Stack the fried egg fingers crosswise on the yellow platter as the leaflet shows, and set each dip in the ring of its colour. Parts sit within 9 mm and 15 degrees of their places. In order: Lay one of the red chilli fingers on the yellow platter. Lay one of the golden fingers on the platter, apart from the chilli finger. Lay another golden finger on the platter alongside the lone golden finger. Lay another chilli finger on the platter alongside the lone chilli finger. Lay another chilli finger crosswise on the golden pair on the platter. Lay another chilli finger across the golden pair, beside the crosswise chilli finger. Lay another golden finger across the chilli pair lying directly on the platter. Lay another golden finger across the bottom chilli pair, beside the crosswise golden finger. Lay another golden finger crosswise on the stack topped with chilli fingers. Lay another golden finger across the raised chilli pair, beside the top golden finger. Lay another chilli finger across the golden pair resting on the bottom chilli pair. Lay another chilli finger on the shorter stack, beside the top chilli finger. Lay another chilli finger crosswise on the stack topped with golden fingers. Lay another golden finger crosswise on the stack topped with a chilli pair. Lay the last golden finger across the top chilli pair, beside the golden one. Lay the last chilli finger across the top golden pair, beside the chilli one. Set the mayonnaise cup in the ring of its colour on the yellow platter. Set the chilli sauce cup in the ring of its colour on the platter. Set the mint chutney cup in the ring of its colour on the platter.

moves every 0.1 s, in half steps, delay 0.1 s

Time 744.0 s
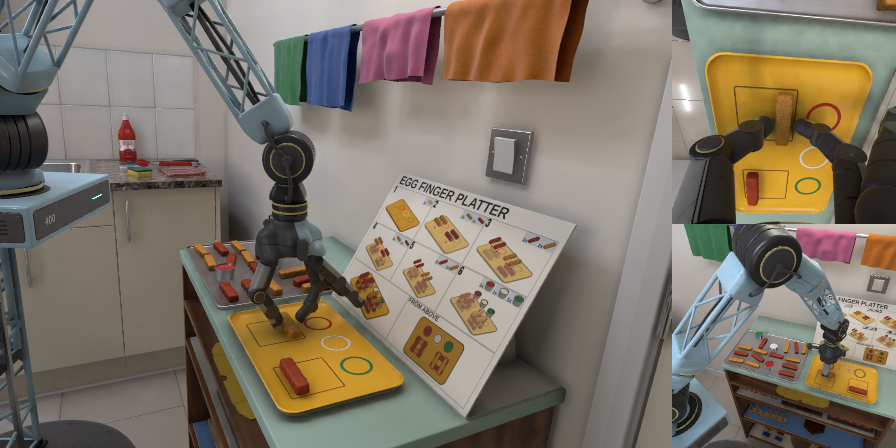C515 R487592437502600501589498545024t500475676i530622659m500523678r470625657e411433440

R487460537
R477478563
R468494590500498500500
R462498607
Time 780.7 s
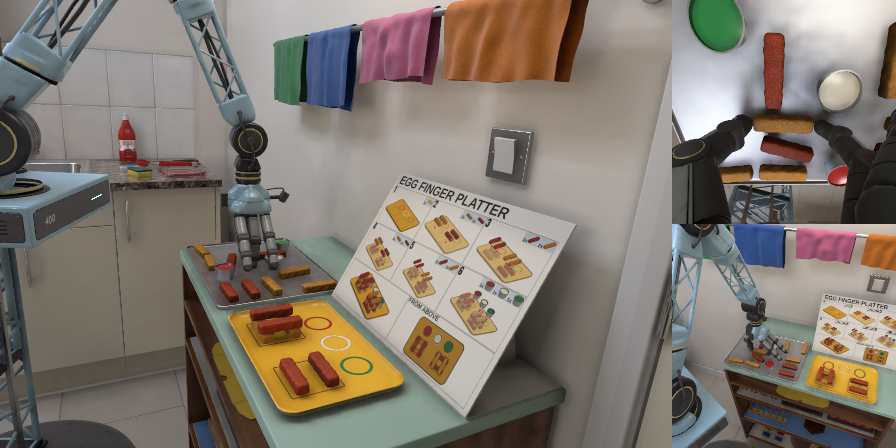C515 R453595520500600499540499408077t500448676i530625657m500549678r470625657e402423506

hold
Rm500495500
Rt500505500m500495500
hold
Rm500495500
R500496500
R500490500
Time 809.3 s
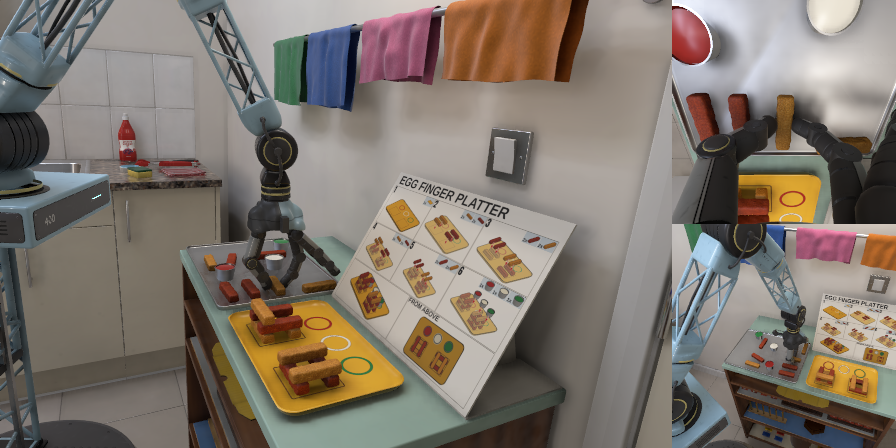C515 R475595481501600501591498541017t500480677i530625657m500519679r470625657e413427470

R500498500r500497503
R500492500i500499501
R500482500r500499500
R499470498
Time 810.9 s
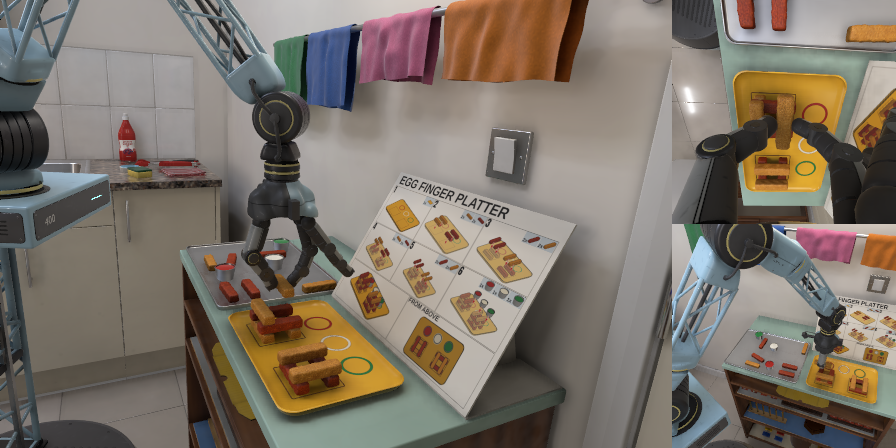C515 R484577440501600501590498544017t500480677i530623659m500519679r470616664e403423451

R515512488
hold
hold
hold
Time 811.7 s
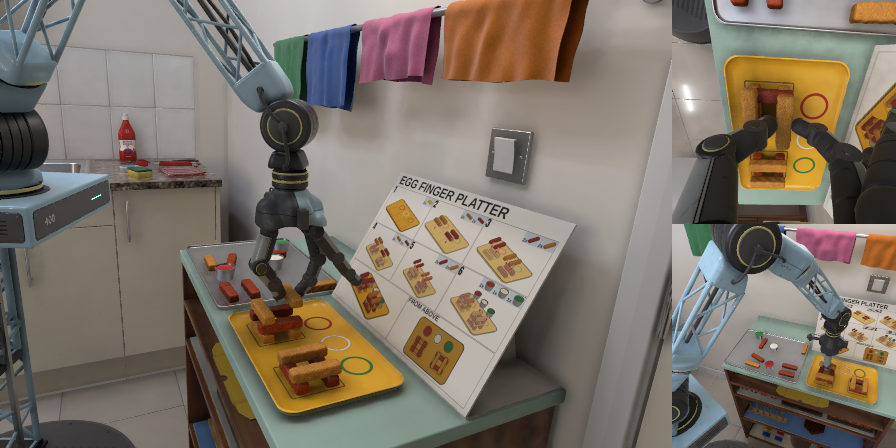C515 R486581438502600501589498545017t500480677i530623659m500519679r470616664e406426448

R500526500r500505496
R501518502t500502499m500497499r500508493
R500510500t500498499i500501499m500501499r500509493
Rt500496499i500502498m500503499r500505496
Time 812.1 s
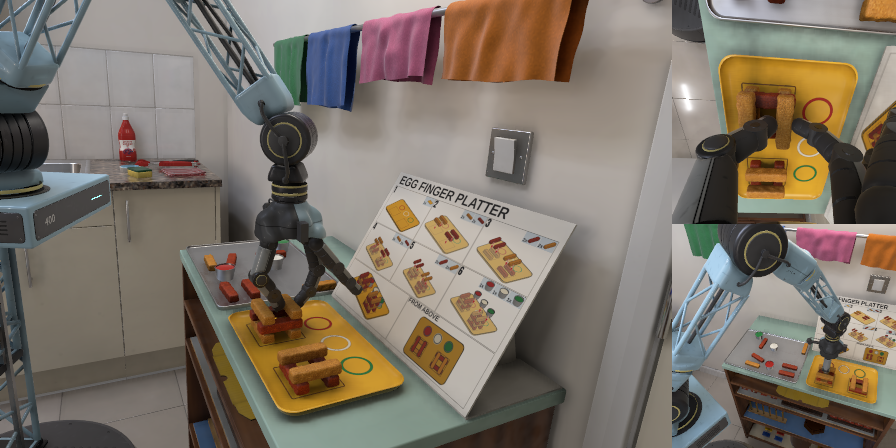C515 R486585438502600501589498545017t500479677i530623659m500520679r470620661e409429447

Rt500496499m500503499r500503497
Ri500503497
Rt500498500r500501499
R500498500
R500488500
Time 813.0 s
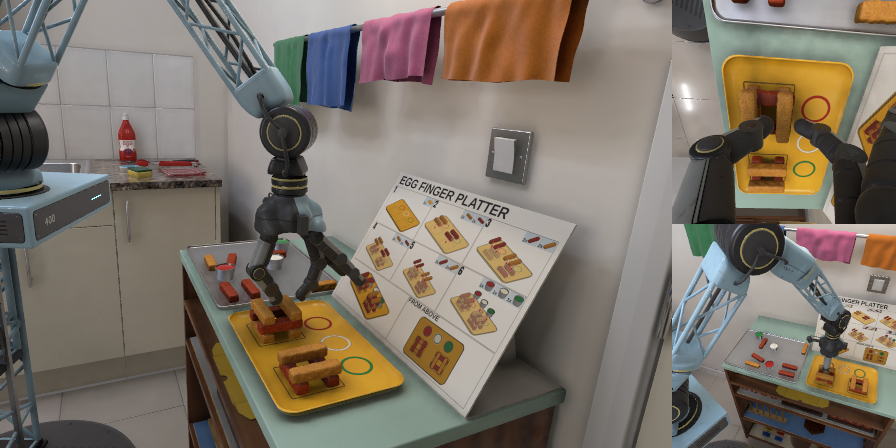C515 R486581438502600501589498545025t500475676i530622659m500523678r470625657e407427448

R471486552
R459498576
R450502592
R445506603
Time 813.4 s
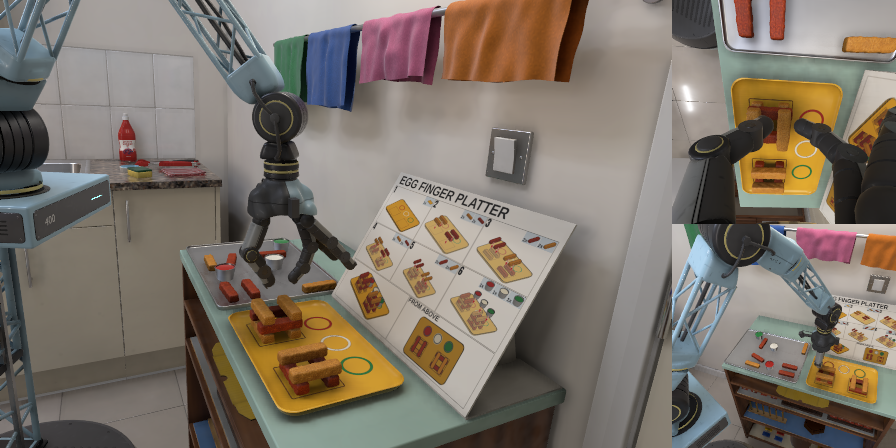C515 R481578447502600501589498545025t500474676i530622659m500523678r470625657e402422454

R445516603
R450532592
R456544579
R469540557
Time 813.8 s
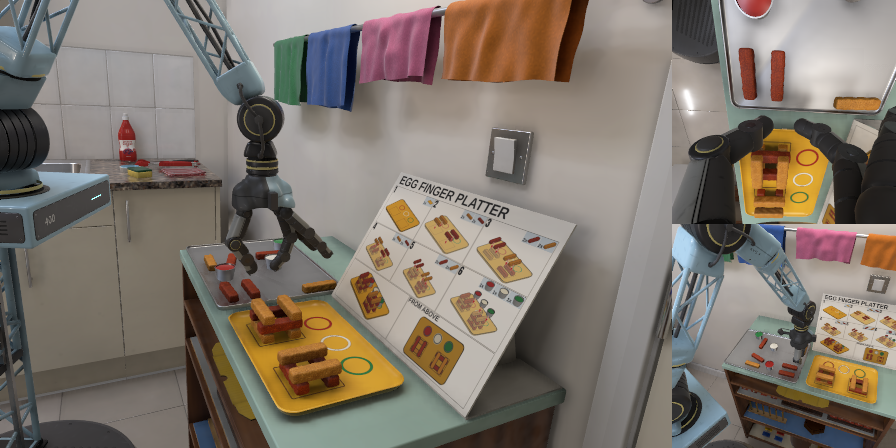C515 R470581467502600500589498545025t500474676i530622659m500523678r470625657e399419464

R480528536
R491514516
hold
R500500500
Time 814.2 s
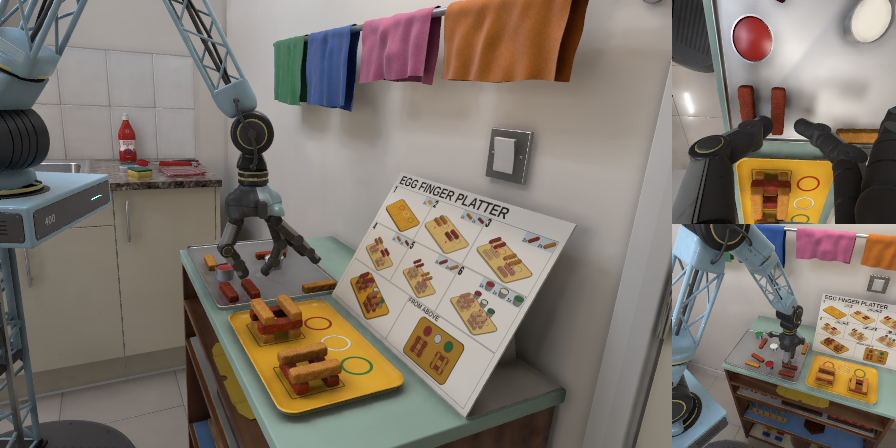C515 R465587476502600500589498545025t500474676i530622659m500523678r470625657e402420468

hold
hold
R495508498
R490518495
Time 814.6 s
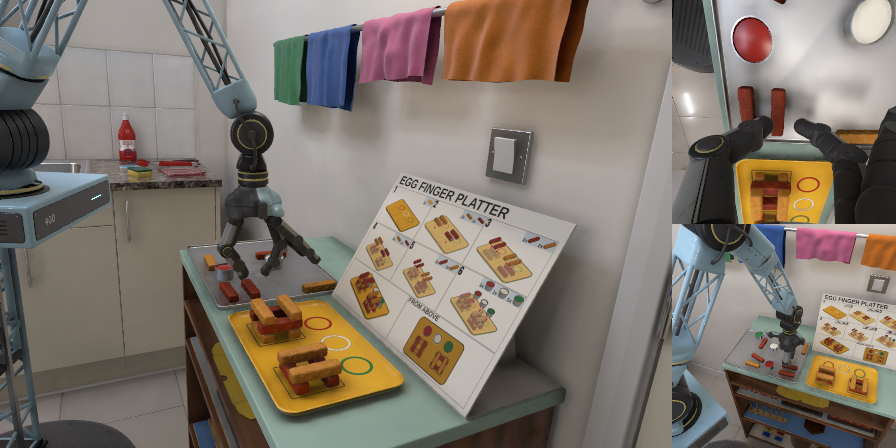C515 R465587476502600501589498545025t500474676i530622659m500523678r470625657e402420468

R492526495
R497528497
R500522500
R500514500
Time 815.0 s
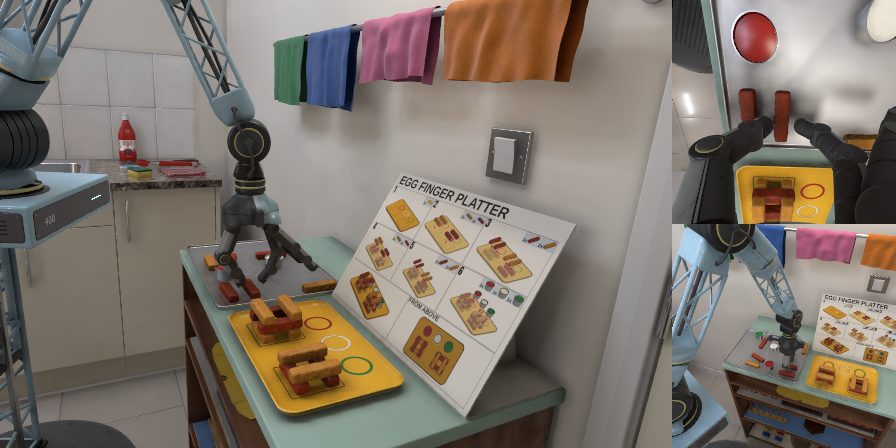C515 R464591475502600501589498545025t500474676i530622659m500523678r470625657e405422467

R501504502
R505500502
R508498505
R510500505500502500500
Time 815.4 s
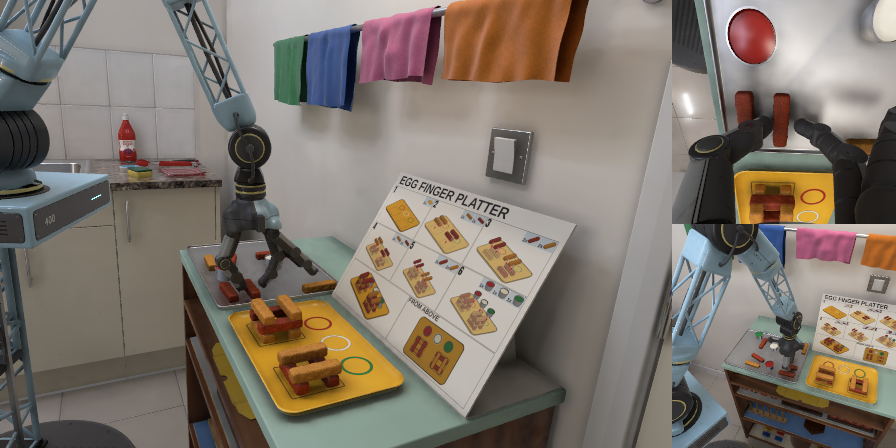C515 R464593476502600501589498545025t500474676i530622659m500523678r470625657e407423468

R510500505
R508500503
R500500500
R492500497
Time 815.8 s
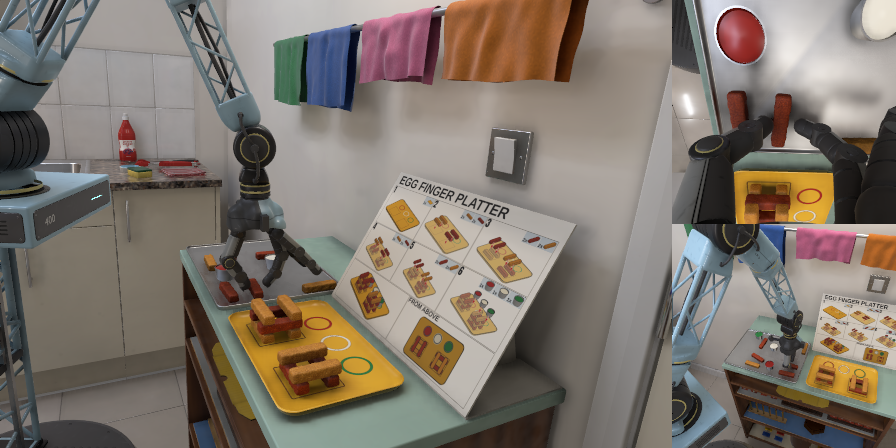C515 R466593477502600501589498545025t500474676i530622659m500523678r470625657e408423468

hold
hold
hold
R499502498500504500500
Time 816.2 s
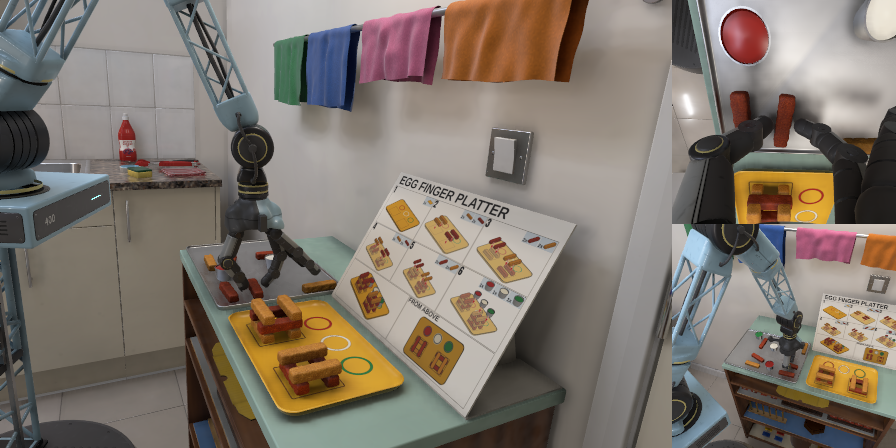C515 R465593476502600501589498545025t500474676i530622659m500523678r470625657e407423468

R499504498500510500500
R499508498500514500500
R502508499500512500500t500501500i500503498m500499500
R500506500t500505500m500495500
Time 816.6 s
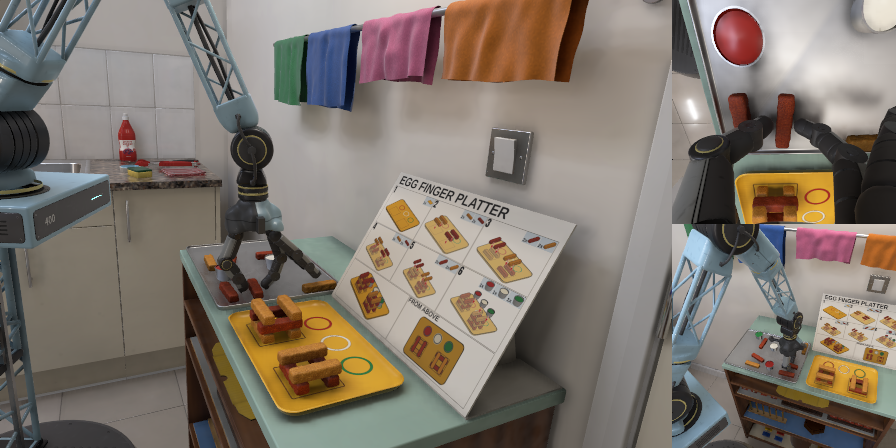C515 R465594476502600501592498539025t500474676i530622659m500523678r470625657e408423469

R500504500500502500500
R500502500t500505500m500495500
Rt500505500m500495500
Rt500505500m500494500
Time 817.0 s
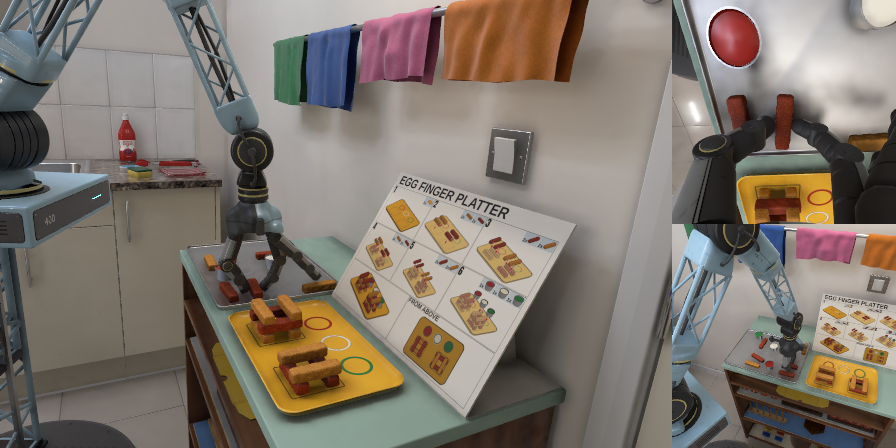C515 R465595476502600500593498537019t500478676i530624657m500520678r470625657e408424469

Rt500505500
Rt500502499m500496498
Rt500503499i500498502m500495498r500498502
Ri500497503r500497503
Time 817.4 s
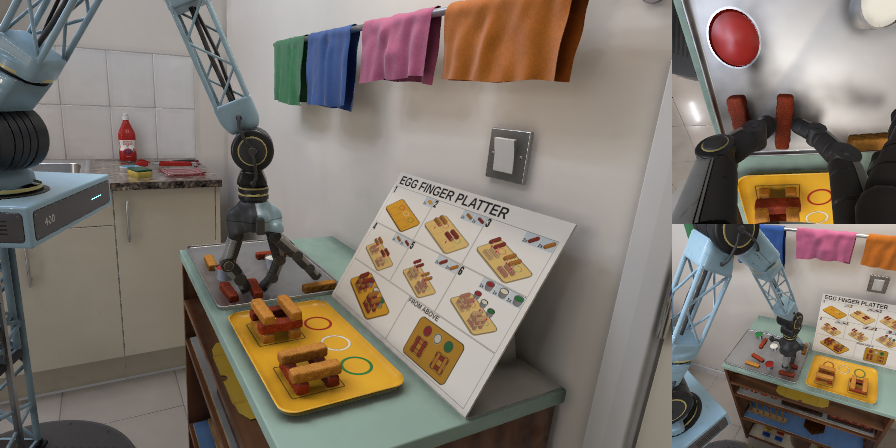C515 R465595476502600500593498537017t500479677i530625657m500519679r470625657e408424469

R500498500
R500492500i500497502r500499501
R500482500
R499470498i500499501
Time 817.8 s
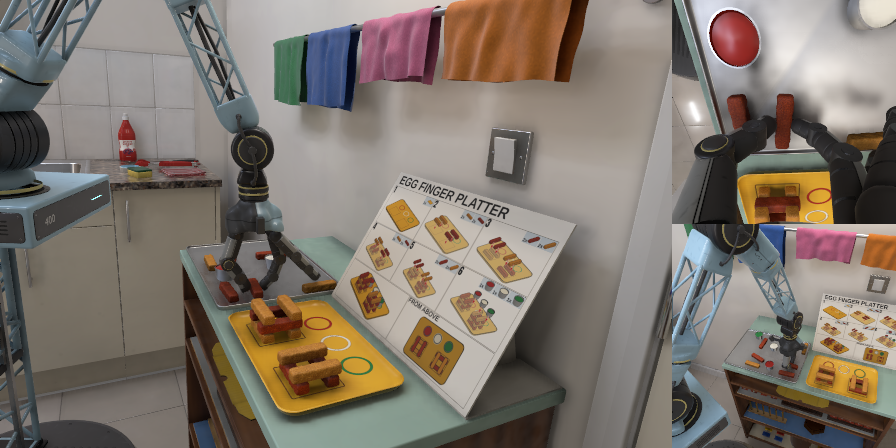C515 R465594476502600500593498537017t500479676i530621660m500519679r470622659e408423469

R503448490
R507430478
R515428451
R524442424500498500500e466486457
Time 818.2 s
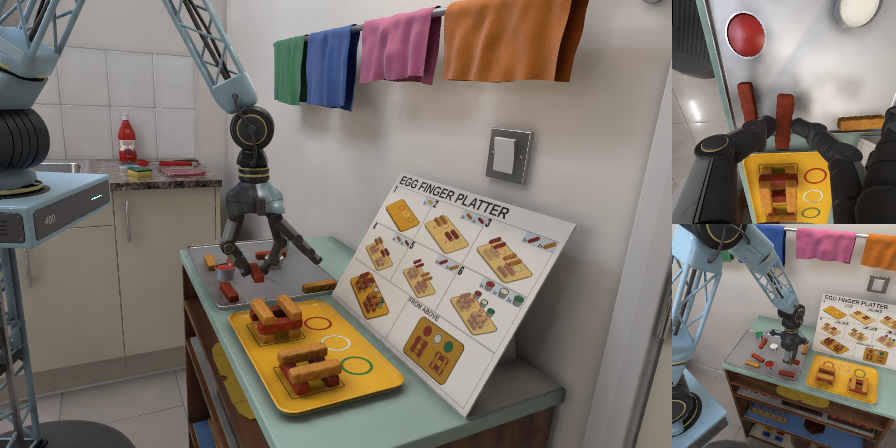C515 R466583473502600500593498537017t500479676i530621660m500519679r470622659e400419468

R535466396i500501499e489502444
R541486379500496500500
R545498371501496502500i500500499
R546500369500496500500i500499501
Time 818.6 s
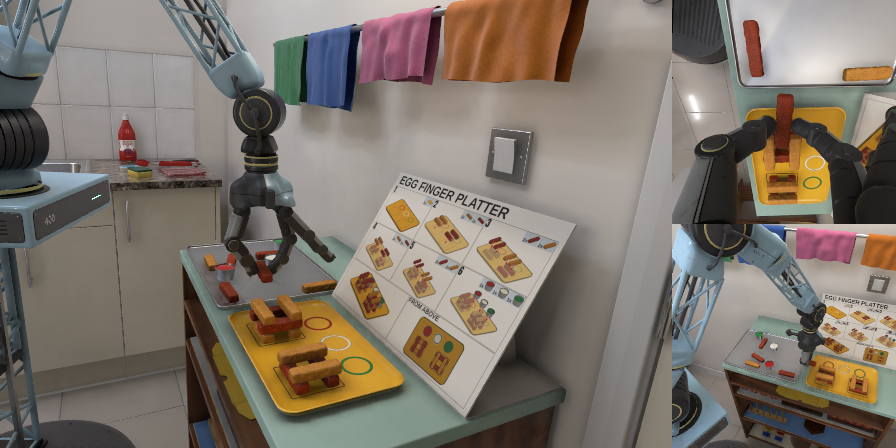C515 R473576452502600501592498539017t500479676i530621660m500519679r470622659e397418458

R543500368500496500500
R542500370
R545500371497496499500
R545500373497496499500i500501499
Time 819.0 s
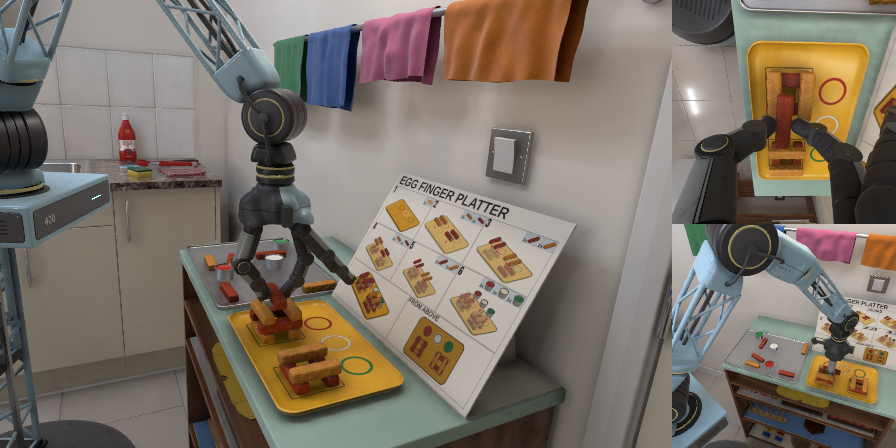C515 R483576425501600502591498541017t500479676i530621661m500519679r470622659e401424445

R539502384499496498500
R534508399
R523514427497498499500i500500499
R515516456i500499501
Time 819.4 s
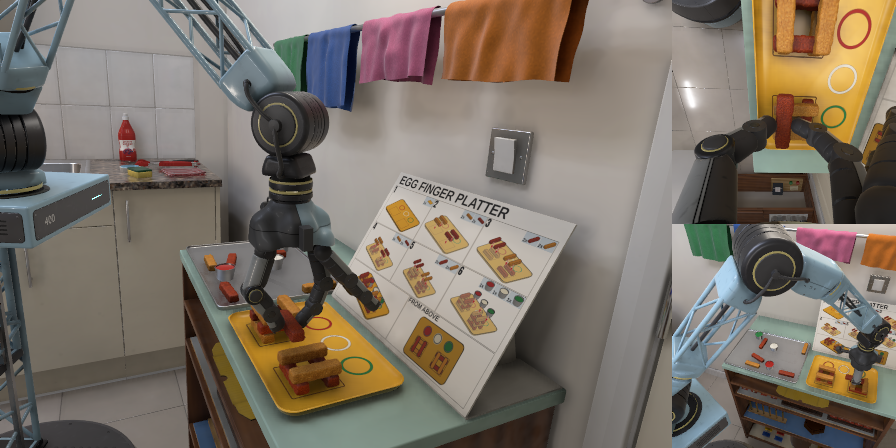C515 R491578402501600502590498543017t500479676i530621660m500519679r470622659e406432433

R505512481
hold
R500500500i500499500
Ri500501499
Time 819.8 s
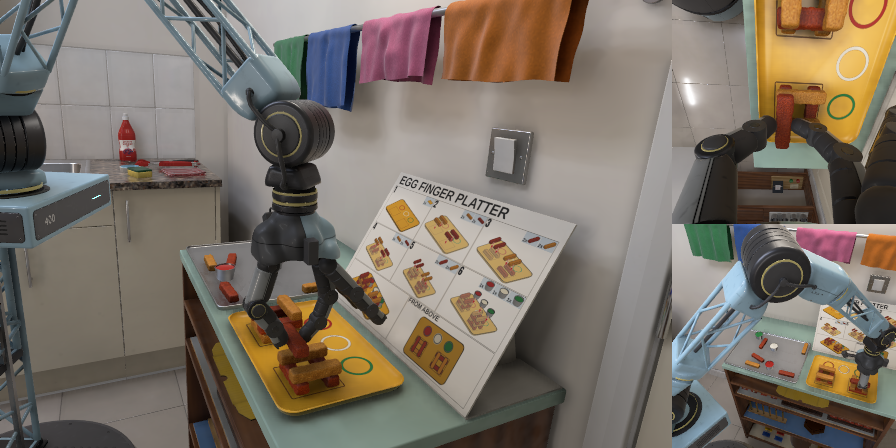C515 R492580398502600501590498544017t500479676i530621661m500519679r470622659e408435429

Ri500501499
Ri500501500
R500504500500498500500i500499501
R502514499500496500500
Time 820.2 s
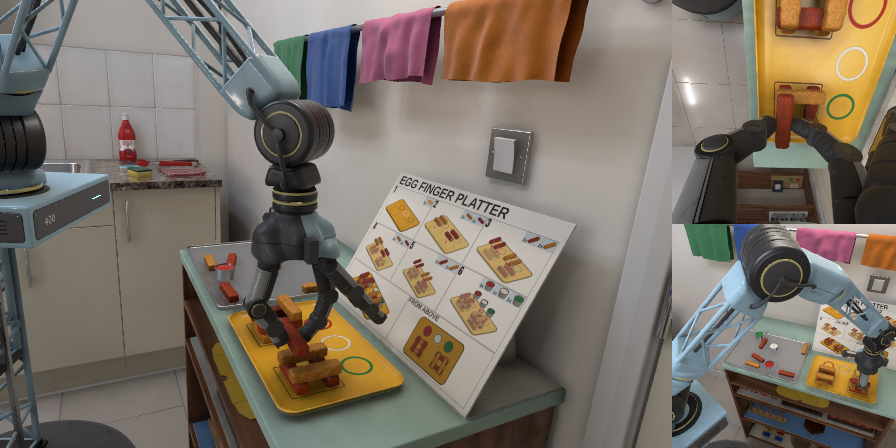C515 R492580398502600500590498544017t500479676i530622660m500519679r470622659e408435430

R501524497500496500500i500501499
R500528500
R498524501i500504496m500496499
R500514500t500500499i500505496m500499499r500501499
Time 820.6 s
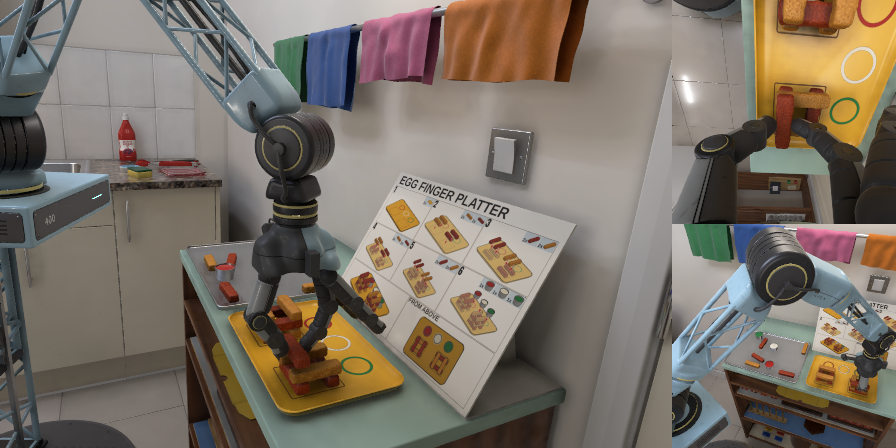C515 R492584398502600501589498546017t500479676i530619662m500519679r470622659e409437428

Rt500497499m500503499r500502498
R500500500t500496499m500504499r500502498
Ri500505496r500503497
Rt500498500
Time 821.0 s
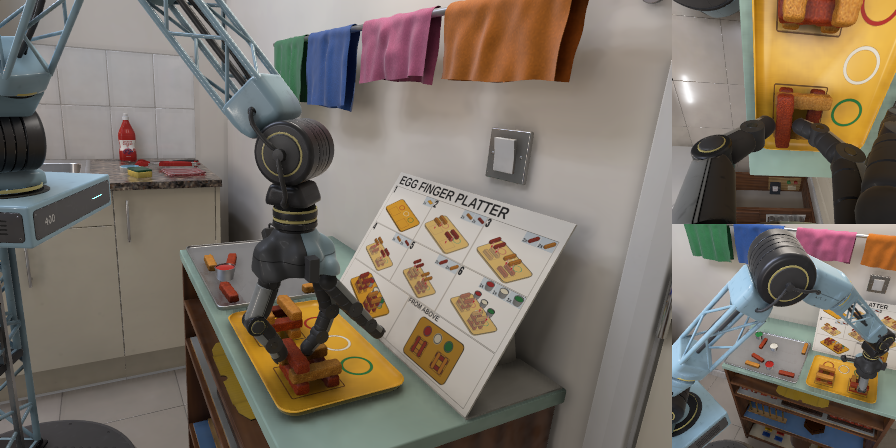C515 R492586398502600500589498546022t500476676i530622660m500522678r470622660e410438428

Ri500502498r500504496
R500494500
R500482500
R499468503t500499500
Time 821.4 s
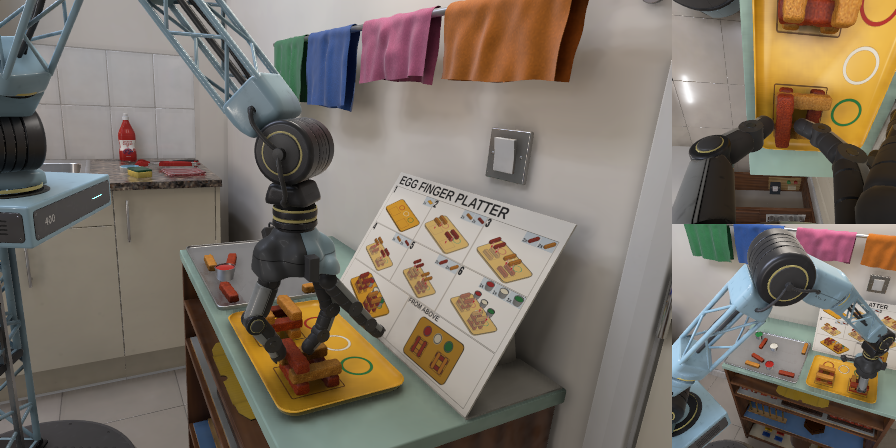C515 R492585398502600500589498546025t500475676i530624657m500523678r470622659e410438428

R495458510
R485464527
R473480551
R460494580
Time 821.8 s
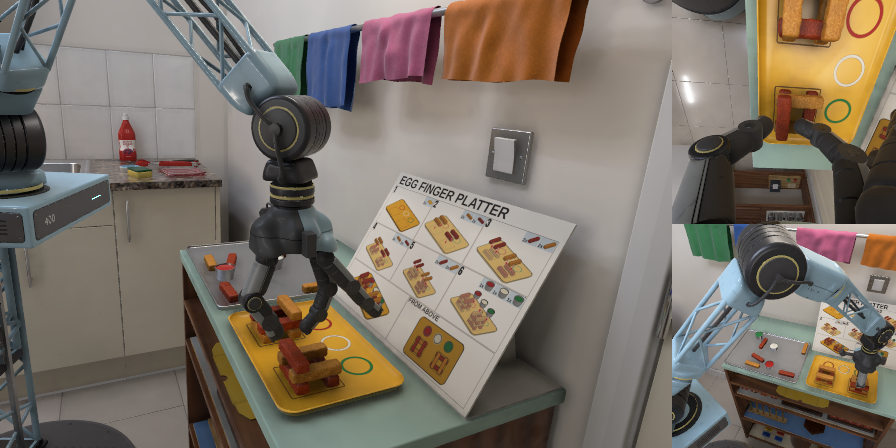C515 R490578402502600500589498546025t500474676i530624657m500523678r470622659e406434431

R449498606
R441500619500498500500
R437500625
R437500625
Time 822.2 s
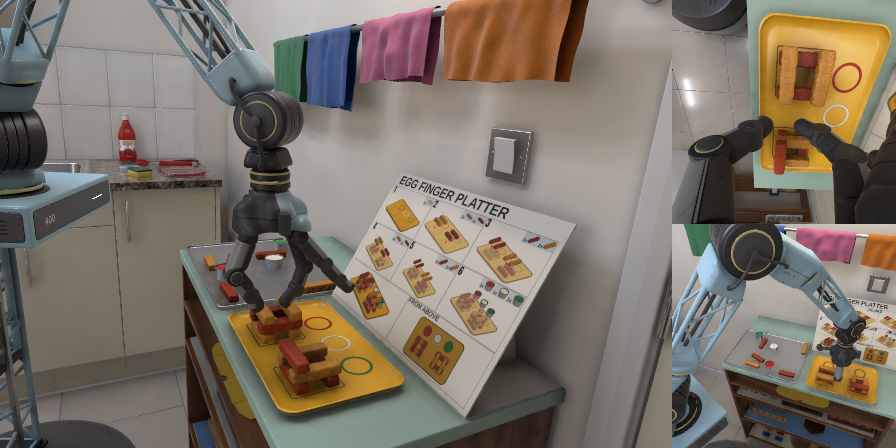C515 R481577420502600500589498546026t500474676i530624657m500523678r470622659e401425441

R437500625
R438504627
R436510628503498501500
R439522620
